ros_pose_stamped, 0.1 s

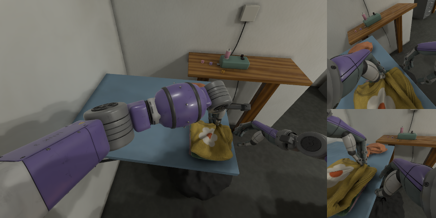R 496 -249 31, -3 57 -82, 100 5 0, 37, tips 15 21 124, 21 73 125, 4 73 125, -13 73 122. L 539 -160 65, -16 -18 -97, -98 15 13, 0, tips 14 -42 124, 22 -51 126, 3 -48 124, -12 -47 122. Base. Head 8 48. Camera 152 11 544, 66 9 -74, 14 -99 0
right_pose: {position: {x: 0.4955, y: -0.2488, z: 0.0315}, orientation: {x: -0.657, y: -0.692, z: -0.205, w: 0.219}}
right_gripper: {position: 0.0365}
right_thumb: {thumb_x: 0.0151, thumb_y: 0.0212, thumb_z: 0.1242}
right_index: {index_x: 0.0208, index_y: 0.0728, index_z: 0.1254}
right_middle: {middle_x: 0.0043, middle_y: 0.0727, middle_z: 0.1248}
right_ring: {ring_x: -0.0126, ring_y: 0.0729, ring_z: 0.1216}
left_pose: {position: {x: 0.5387, y: -0.1602, z: 0.0649}, orientation: {x: 0.652, y: -0.748, z: 0.016, w: 0.122}}
left_gripper: {position: 0.0000}
left_thumb: {thumb_x: 0.0140, thumb_y: -0.0423, thumb_z: 0.1236}
left_index: {index_x: 0.0218, index_y: -0.0513, index_z: 0.1260}
left_middle: {middle_x: 0.0025, middle_y: -0.0482, middle_z: 0.1245}
left_ring: {ring_x: -0.0125, ring_y: -0.0469, ring_z: 0.1215}
base: {forward: 0.0000, left: 0.0000, turn_left: 0.000}
head: {pan: 0.139, tilt: 0.836}

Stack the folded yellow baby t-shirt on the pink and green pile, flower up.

right_thumb: {thumb_x: 0.0152, thumb_y: 0.0214, thumb_z: 0.1242}
right_index: {index_x: 0.0208, index_y: 0.0728, index_z: 0.1253}
right_middle: {middle_x: 0.0044, middle_y: 0.0722, middle_z: 0.1248}
right_ring: {ring_x: -0.0126, ring_y: 0.0724, ring_z: 0.1216}
left_pose: {position: {x: 0.5382, y: -0.1603, z: 0.0674}, orientation: {x: 0.652, y: -0.748, z: 0.018, w: 0.123}}
left_thumb: {thumb_x: 0.0211, thumb_y: -0.0833, thumb_z: 0.0987}
left_index: {index_x: 0.0177, index_y: -0.0238, index_z: 0.1116}
left_middle: {middle_x: 0.0056, middle_y: -0.0363, middle_z: 0.1174}
